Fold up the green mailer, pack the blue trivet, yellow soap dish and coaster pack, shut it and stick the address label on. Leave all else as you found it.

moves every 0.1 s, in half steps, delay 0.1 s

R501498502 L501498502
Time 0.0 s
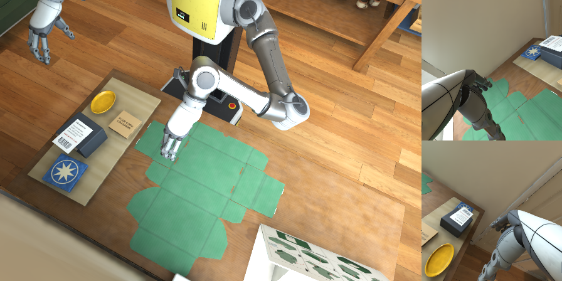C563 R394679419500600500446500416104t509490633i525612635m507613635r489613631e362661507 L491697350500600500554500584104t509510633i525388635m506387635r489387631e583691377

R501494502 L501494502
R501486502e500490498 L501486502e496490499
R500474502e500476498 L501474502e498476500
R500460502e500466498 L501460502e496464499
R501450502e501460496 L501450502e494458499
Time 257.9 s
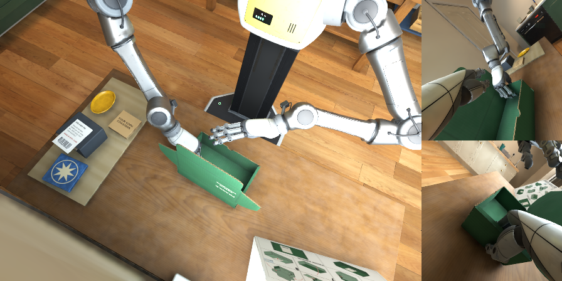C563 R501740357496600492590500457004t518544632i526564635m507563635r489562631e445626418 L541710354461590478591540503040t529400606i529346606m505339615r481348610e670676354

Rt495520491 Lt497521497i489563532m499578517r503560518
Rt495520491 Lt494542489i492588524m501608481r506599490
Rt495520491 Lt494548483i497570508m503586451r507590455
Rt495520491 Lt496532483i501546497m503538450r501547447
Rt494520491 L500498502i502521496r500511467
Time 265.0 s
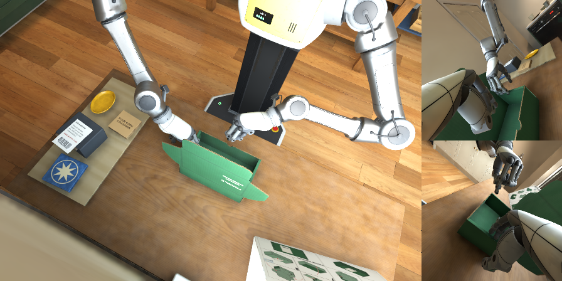C563 R495725360501600493590496456053t513515634i525588636m507582631r488586632e442612424 L535709359457587476587547513000t522453587i519451634m507453581r489457571e664688360

R497534505i500497500 L500502498
R495512505 L522498485504502501500
R492478506t500499500i500498500m499518508r500501500 L554496466508504502500
R484458515507504506500m499518506 L575494452509506504500
R474450524508506502500i500501500m500504500 L583492452509506504500
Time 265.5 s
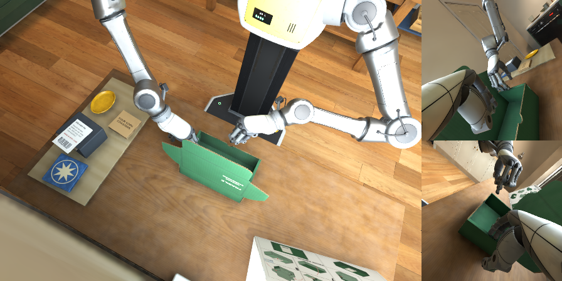C563 R494722361499600494589498455060t513515634i525586636m506596639r488587632e443606425 L542709354456587480587547513000t522453587i519449634m507453581r489457571e676680361

R455454541508510500500t500497500i500503500m501494497r500503500 L583490456509506504500
R445464549509512498500m501491497 L581492456509506504500
R456480537505510497500 L577494453511506505500
R480494516i500501500m500497499 L575498452512504503500
L554498464508502502500
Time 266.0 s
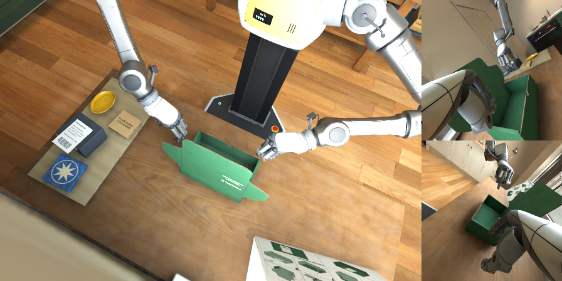C563 R484713370500600499585499448061t512512634i525589636m506591636r488590632e441596433 L561707343452587489586549512000t522453587i519449634m507453581r489457571e692663364

L525500483
hold
hold
hold
hold
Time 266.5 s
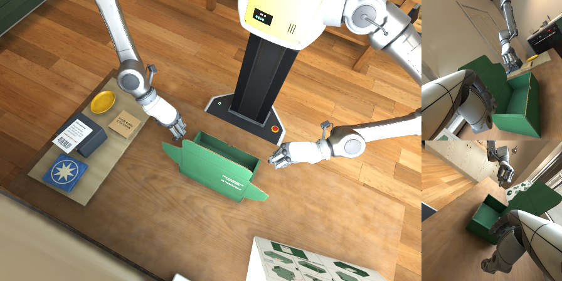C563 R483713370500600500585500448061t512512634i525589636m506590636r488590632e441596433 L568707338451587493586550513000t522453587i519449634m507453581r489457571e696656366

R500500502 L501500504
R497498503 L501500506
L500498508
L499498506
hold
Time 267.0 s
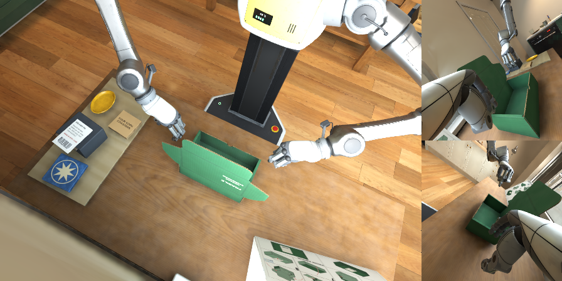C563 R483713370500600500585500448061t512512634i525589636m506590636r488590632e441596433 L568707339451587493586550513000t522453587i519449634m507453581r489457571e697656366

hold
hold
Rt499495501i500508499m500502500
Rt497479499i500526494m500516497r500509499
Rt495463492i500538487m500530492r501522496
Rt495459484i500542479m500543482r500540486
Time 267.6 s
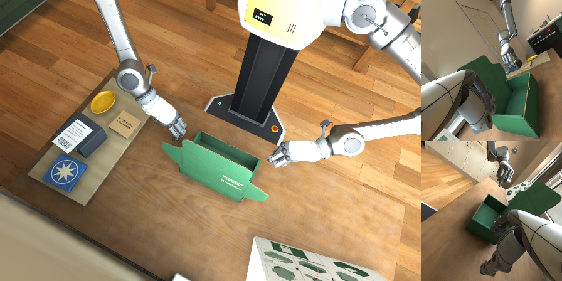C563 R483713370500600500585500448100t509493633i525613630m506605633r488599631e441596433 L568707339451587493586550513000t522453587i519449634m507453581r489457571e697656366

Rt497469483i500527484m500537480r500539482
Ri500516488r500531481
Rm500510492
Rt500496495
hold
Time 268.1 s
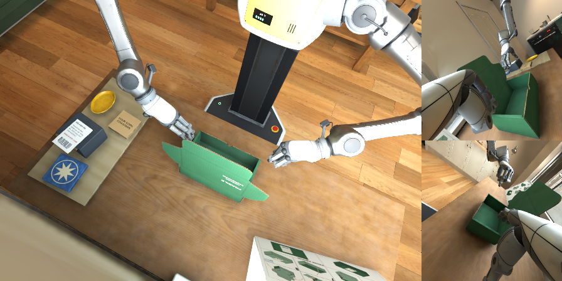C563 R483713370500600500585500448104t506461615i525642612m507643612r489643609e441596433 L568707339451587493586550513000t522453587i519449634m507453581r489457571e697656366

Rt500499498
R497500505t500501500i500498501m500499501r500499501
R471496528500498500500t500504503i500495505m500495505r500495505e489500522
R438494553500494500500t501506504i500492508m500492508r500492508e470506557
R416494560t500507507i500490510m500489510r500489510e462514571
R405496551t501510509i500489510m500489510r500489509e468518566
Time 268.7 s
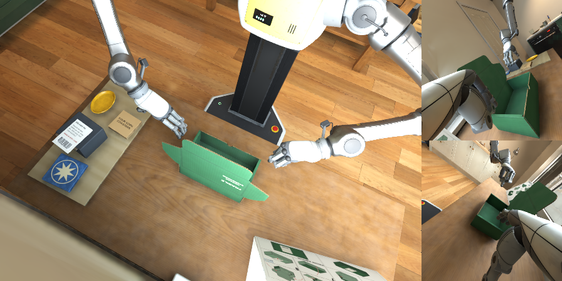C563 R475712376500600499587500450104t506465618i525637618m507637618r489637615e438596440 L568707339451587493586550513000t522453587i519449634m507453581r489457571e697656366

R401498528500506500500t501511507i500493505e472526555
R397500508502512499500t500506504m500498501r500494504e474538547
R396500498500514498500t500496498i500497502m500498501r500500501e477546538
R392502497500516500500t500498499i500497503m500496502r500498502e479548534
R392502495500516500500t500500499i500497503m500496503e483550529
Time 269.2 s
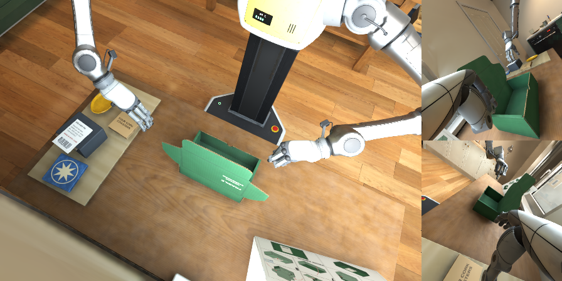C563 R448712380501600499582498443104t507473625i525627626m507628626r489628623e430604456 L568707339451587493586550513000t522453587i519449634m507453581r489457571e697656366

R394500495498516500500t500503501e485556521
R394500495498516500500t500503500i500498500e488556518
R394502495498516500500i500499500e492550498
R395502493498516500500e498542483
R395500491498516500500i500501500
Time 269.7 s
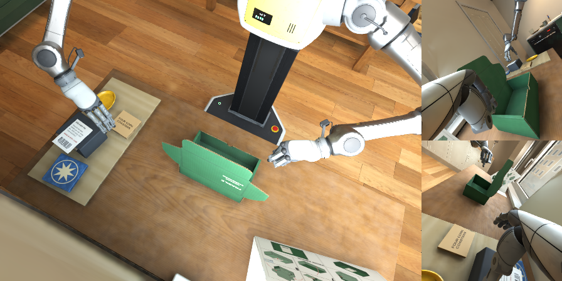C563 R416713379503600498572496431104t507479627i525624628m507625628r489626624e426619460 L568707339451587493586550513000t522453587i519449634m507453581r489457571e696656366

R397500494500516502500
R401500493500516502500
R435500495
hold
R500498500
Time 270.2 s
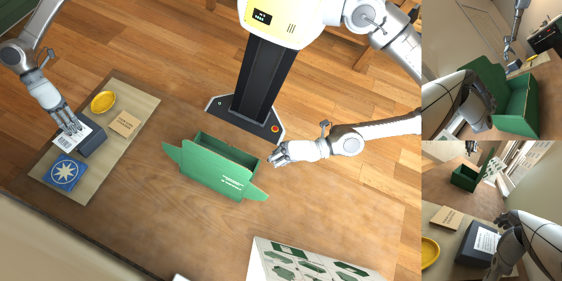C563 R396713377503600497565496424104t508479627i525625628m507625628r489626624e427629454 L568707339451587493586549513000t522453587i519449634m507453581r489457571e697656366

hold
hold
R502498500 B499495505
B496485515
B493472527
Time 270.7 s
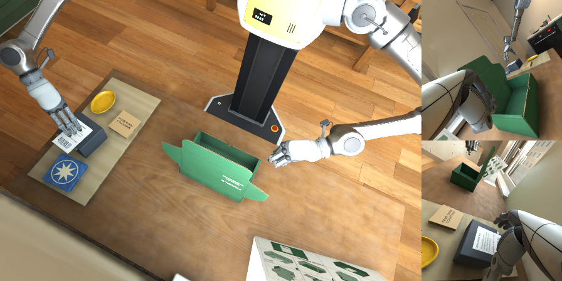C563 R396713376502600498566497425104t508479627i525625628m507625628r489626624e427628454 L569707339451587492586550514000t522453587i519449634m507453581r489457571e696656367

B491461537
B489451545
B487444553
B487439559
B487436561
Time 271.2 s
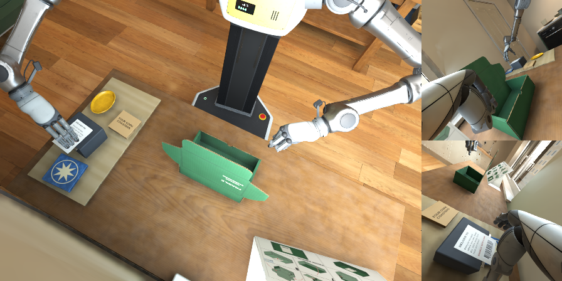C563 R394713361503600498578496438104t508479627i525625628m507625628r489626624e410628442 L570707356453587483582550529000t522453587i519449634m507453581r489457571e691656407

B486435562
B486437560
B487442555
B489449548
B491458540
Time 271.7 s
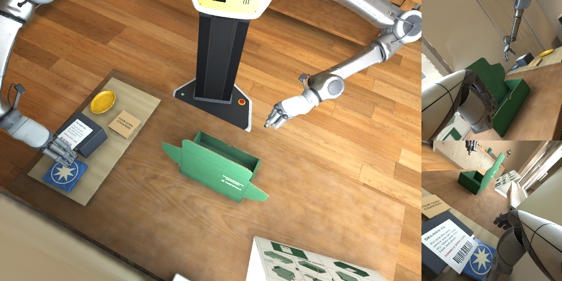C563 R395713343504600499589496455104t508479627i525625628m507625628r489626624e394629425 L568707375458587474574550545000t522453587i519449634m507453581r489457571e676656450

B493469530
B495481519
hold
hold
hold
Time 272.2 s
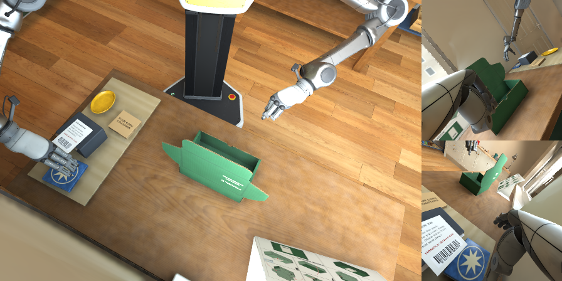C563 R396713337503600499592496461104t508479627i525625628m507625628r489626624e390628420 L567707380459587471571550550000t522453587i519449634m507453581r489457571e670656462

hold
hold
hold
hold
hold
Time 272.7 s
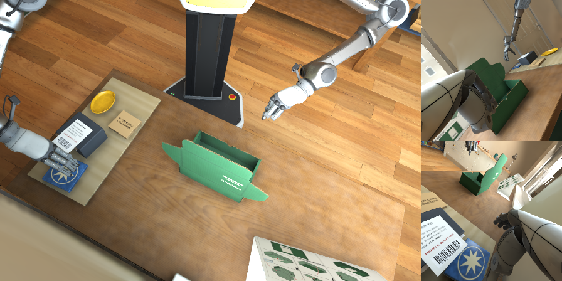C563 R396713337503600499592496461104t508479627i525625628m507625628r489626624e390628420 L567707380459587472571550550000t522453587i519449634m507453581r489457571e670656462

R501504502
R497538505
R490572508
R488588507500502500500
R490582506
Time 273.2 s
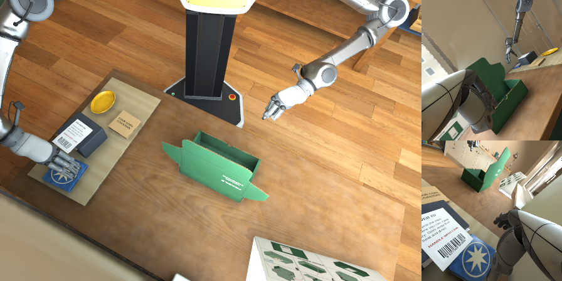C563 R395726338504600499592496461104t508479627i525625628m507625628r489626624e392639419 L567707380459587472571550550000t522453587i519449634m507453581r489457571e670656462

R496568507
R501552506
R501544502
R501542502
R501526502
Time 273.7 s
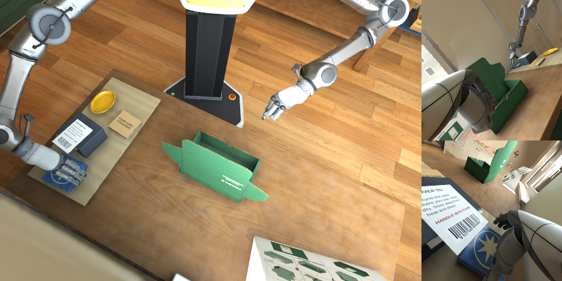C563 R394740339504600499592496460104t508479627i525625628m507625628r489626624e396652417 L567707380459587471571550550000t522453587i519449634m507453581r489457571e670656462

R501508502
hold
Rt500502501i500497501m500498501r500498501
Rt501505503i500494504m500495504r500494504
Rt501509505i500491505m500492505r500491506
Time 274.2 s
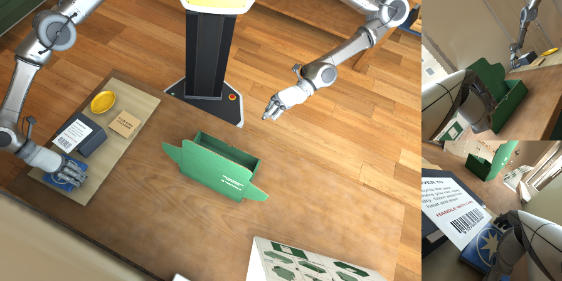C563 R394743339503600499592496460104t508479627i525623628m507624629r489625624e399657417 L567707380459587472571550550000t522453587i519449634m507453581r489457571e670656462

Rt501511506i500490506m500490506r500489506
Rt501506503i500489504m500489503r500489504
Rt500502500i500494502m500488502r500489502
Rt500501500i500501499m500488501r500501500
Rm500493501
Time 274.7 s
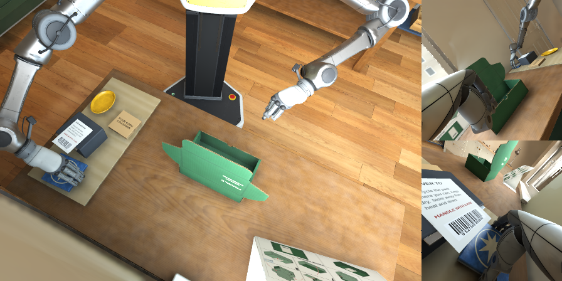C563 R394742338503600499592496460104t508485631i525611634m506611634r489610631e399657417 L567707380459587472571550550000t522453587i519449634m507453581r489457571e670656462

Rt500501500m500493501
Rt500504501i500499500m500498501r500499500
Rt500511503i500495502m500495501
Rt500517504i500492503m500493501
Rt500518503i500492502m500492501r500496501
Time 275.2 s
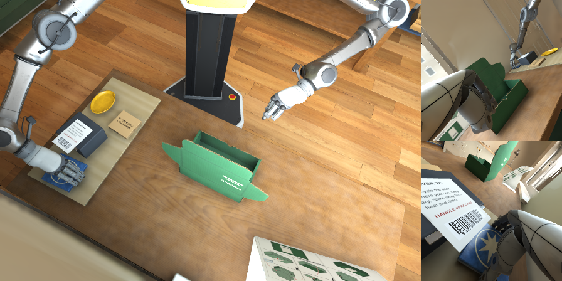C563 R394742338504600498592496460104t508487631i525613634m507611635r489613631e399657417 L567707380459587472571550550000t522453587i519449634m507453581r489457571e670656462

Rt500517503m500490501
Rt500519504i499487503m500484500
Rt500521505
Rt500522504
R501500506t500524505i499490503
R498488501t500524505m500487501r500499500
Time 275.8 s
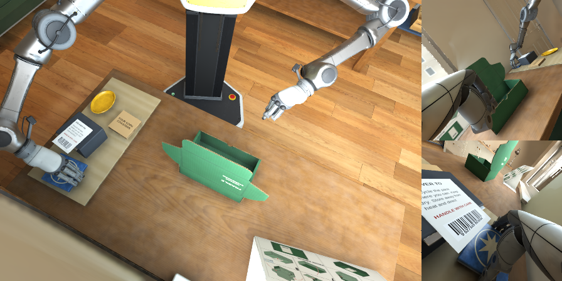C563 R394742338503600499592497460104t508487632i525610635m507609635r489610632e399656417 L567707380459587472571550550000t522453587i519449634m507453581r489457571e670656462

R495470497t500523505
R493452486t500523504m500486500
R490438481t500523505i500490502
R494420484t500523505r500498500
R498406493t500523505
